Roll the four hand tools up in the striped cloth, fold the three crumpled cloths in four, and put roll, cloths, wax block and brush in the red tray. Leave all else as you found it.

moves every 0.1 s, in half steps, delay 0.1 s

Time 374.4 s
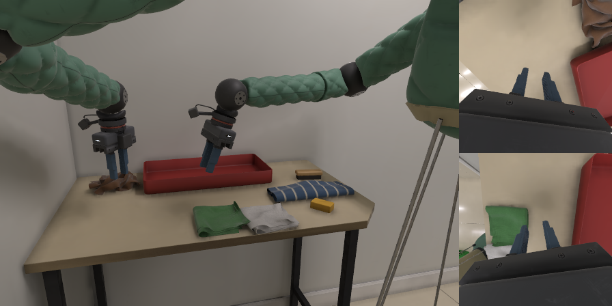C516 R484573471467594493458492591030e611515538 L423576470500600506538494592030e437486346

R498494498498508500500 L450504572504474501500e507522587
L453502569506474501500e507516583
L462500554504478501500
L473500538504484501500
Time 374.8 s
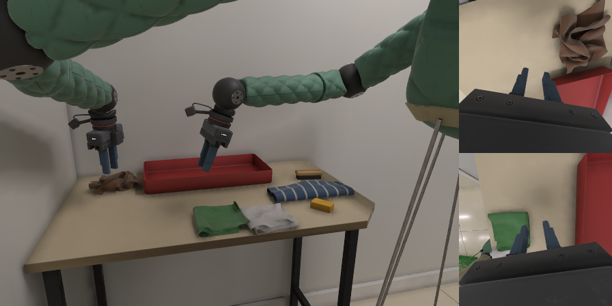C516 R483572471467594493463494593030e611515538 L411578485499600509519491598030e438489361

L487498518
hold
L504496499500500502500
hold
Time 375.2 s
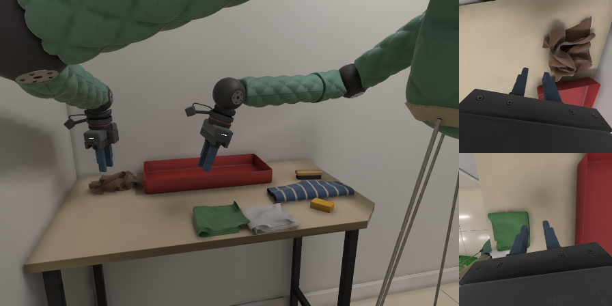C516 R483572470467594493463494593030e611515538 L408578488498599511514490598030e438489363

L502498502500500500503
L495504505500496500500
L489512506498490500503
R502498500 L478524508496484499500
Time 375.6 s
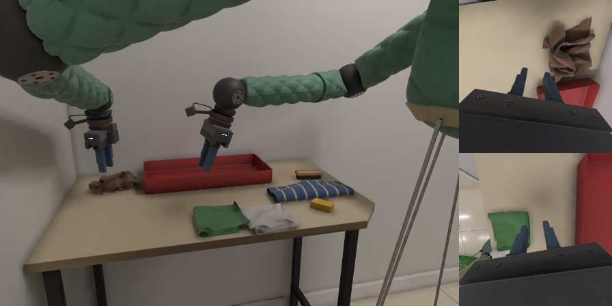C516 R483572471467594493463494593030e611515538 L407580489498599510512490599034e439490365

L472530511496480497500
L471534515496478497500
L471532513496478499500
L477524512496482499503
